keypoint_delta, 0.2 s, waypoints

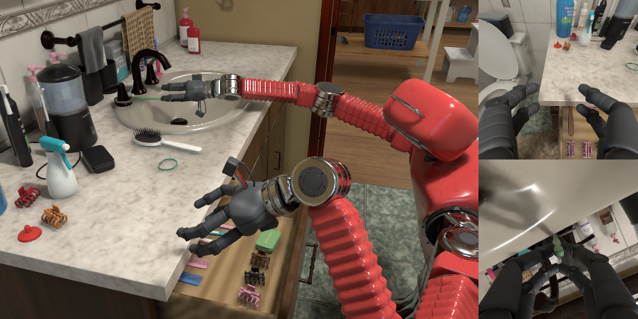R -257 509 1286, -96 17 22, -27 -44 -85, 6, tips 18 -11 146, 18 11 147, -18 5 145, -18 -4 145. L -74 455 536, -81 53 23, 27 0 96, 62, tips 18 39 147, 18 -39 147, -18 -39 147, -18 39 147. Camera 1392, 0 52 86, 100 1 0

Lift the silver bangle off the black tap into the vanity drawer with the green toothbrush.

R501501502496497491500498503t499529483i502455463m500462470r500539469 L500500500499501500500501500t500500500i500500500m500500500r500500500
